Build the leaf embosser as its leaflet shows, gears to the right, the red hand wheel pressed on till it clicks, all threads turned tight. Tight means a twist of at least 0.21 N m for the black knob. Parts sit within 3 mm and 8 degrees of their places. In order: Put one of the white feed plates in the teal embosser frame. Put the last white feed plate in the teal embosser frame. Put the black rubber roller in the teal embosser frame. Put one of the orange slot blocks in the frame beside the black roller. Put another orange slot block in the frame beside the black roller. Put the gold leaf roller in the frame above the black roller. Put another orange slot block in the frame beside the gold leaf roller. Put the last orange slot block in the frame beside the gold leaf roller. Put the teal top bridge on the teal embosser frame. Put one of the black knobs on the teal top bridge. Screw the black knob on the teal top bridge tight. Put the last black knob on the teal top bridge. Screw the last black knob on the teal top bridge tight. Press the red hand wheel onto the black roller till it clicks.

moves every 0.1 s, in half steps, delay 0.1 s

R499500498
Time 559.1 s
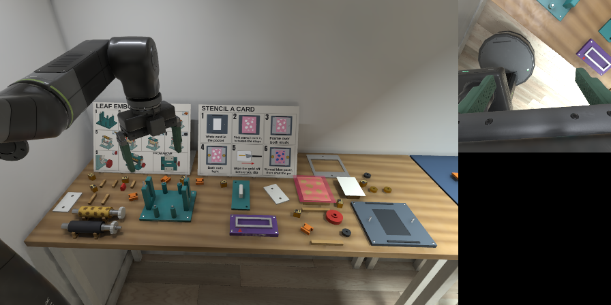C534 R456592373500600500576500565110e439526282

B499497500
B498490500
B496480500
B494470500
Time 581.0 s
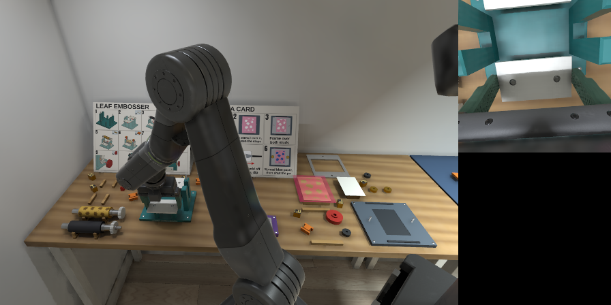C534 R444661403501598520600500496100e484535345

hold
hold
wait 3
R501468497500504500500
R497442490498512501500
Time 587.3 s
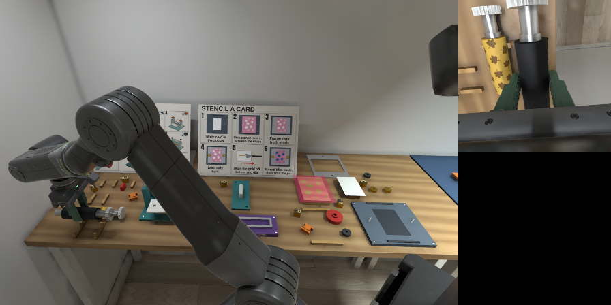C534 R385649388499600500496500400038e458549344

R573434533501500502500
R589458540
R596470545499500503500
R597472547
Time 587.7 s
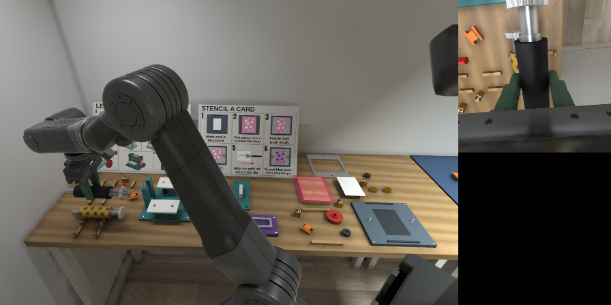C534 R401637396497600500496500400038e472540345

R597472547
R596472545501500502500
R598472544
R598474544
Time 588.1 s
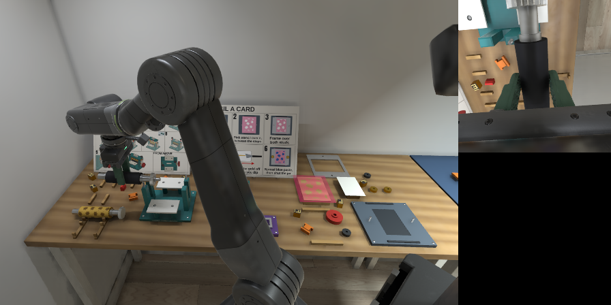C534 R422631407495600500496500400038e486535345

R596482545500500500500
R590498542501500502500
R561538529501500502500
R531572514
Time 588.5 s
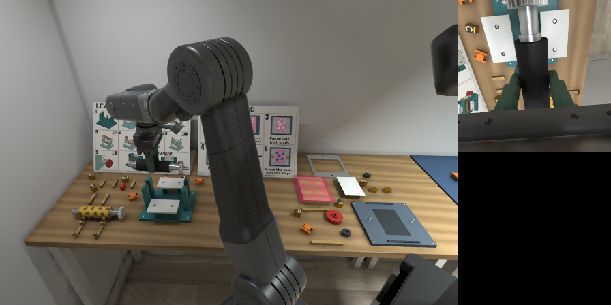C534 R442630416494600500496500400038e493533347

R511574503
R504552500
R501524497
hold
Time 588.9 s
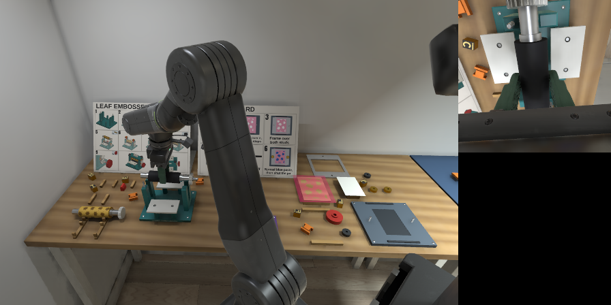C534 R445645417494600500496500400038e489535351

hold
R502496499
R502498499
R502506499
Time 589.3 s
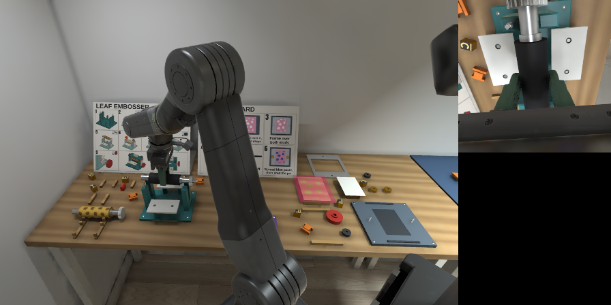C534 R445645417494600500496500400038e489535352

R502514499
R502510499
R506504499
R506506499
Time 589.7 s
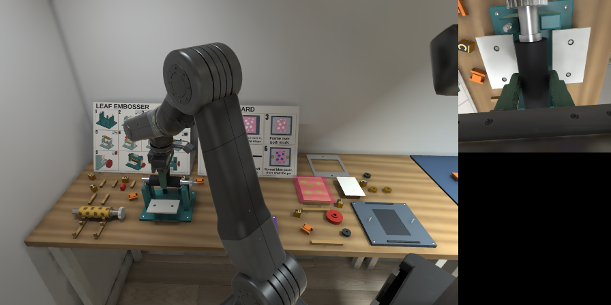C534 R445648417494600500496500400038e488536352

R503512498
R502528499499500498500
R502540499500500496500
R502546499501500495500
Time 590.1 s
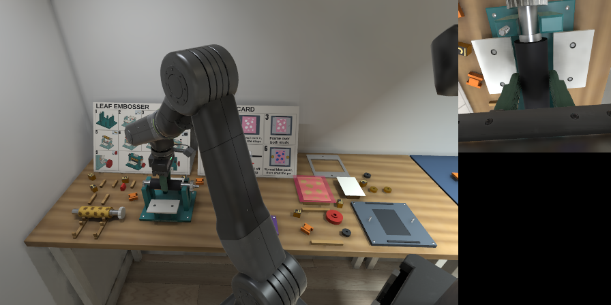C534 R445654417496600500496500400038e485538355

R502548499500500496500
R502542499500500496500
R502536499500500496500
R502526499501500497500
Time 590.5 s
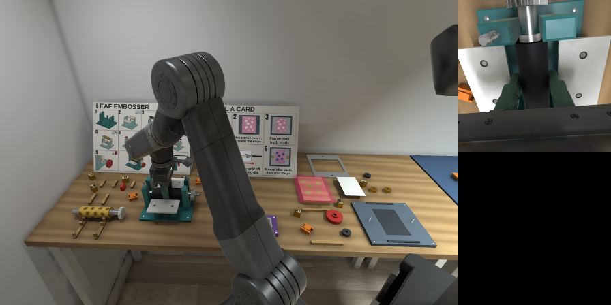C534 R445664417500600500496500400038e480542360

R502516499
R502506499
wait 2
R502502499500500500510
R502502499500500500503
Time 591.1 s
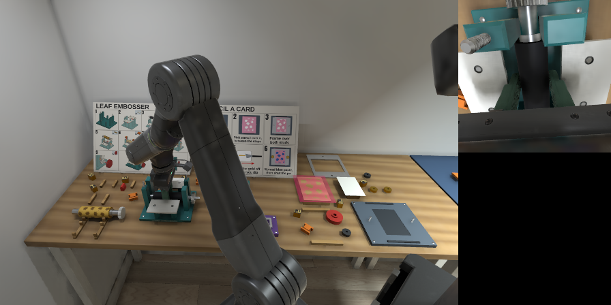C534 R445667417500600500496500400038e479543361

hold
hold
hold
hold
